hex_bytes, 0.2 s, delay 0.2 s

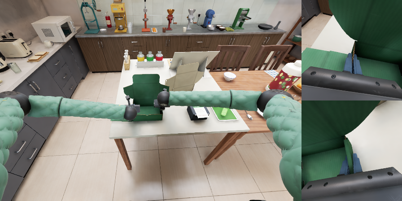R 76 703 627, -3 89 46, 100 1 4, 10. L -134 692 630, -4 58 82, 100 2 4, 2. Base. Head -2 45. Camera 745, 0 71 70, 100 0 0

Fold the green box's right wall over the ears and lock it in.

7CB80385F8067F281DF06800800800800800800FFF800800800800800
